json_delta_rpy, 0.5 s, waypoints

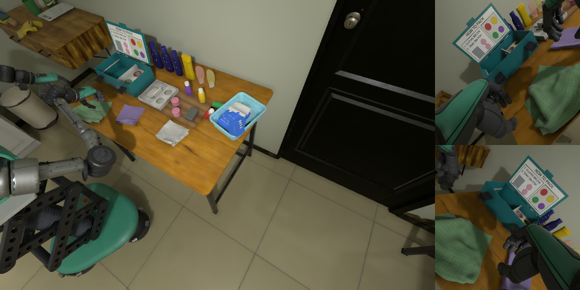R 516 27 822, 11 3 -99, 96 27 11, 28, tips 15 25 124, 21 68 125, 4 69 125, -13 69 122, -28 70 109. L 503 249 820, 10 -2 -99, -95 30 -10, 28, tips 15 -25 124, 21 -68 125, 4 -68 125, -13 -69 122, -27 -71 109. Base. Camera 229 -888 1528, 42 30 -86, 48 -87 -7

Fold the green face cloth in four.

{"right": {"position": {"x": 14.5, "y": -0.2, "z": 1.0}, "rotation": {"roll": -0.6, "pitch": 2.7, "yaw": 0.4}, "thumb": {"thumb_x": 0.3, "thumb_y": -0.7, "thumb_z": -0.1}, "ring": {"ring_x": -0.1, "ring_y": -0.4, "ring_z": 0.1}, "little": {"little_x": 0.1, "little_y": 0.1, "little_z": 0.0}}, "left": {"position": {"x": 12.2, "y": 0.7, "z": 1.3}, "rotation": {"roll": 0.7, "pitch": 2.6, "yaw": -0.3}, "thumb": {"thumb_x": -0.1, "thumb_y": 0.7, "thumb_z": 0.0}, "index": {"index_x": 0.0, "index_y": 0.1, "index_z": 0.0}}}
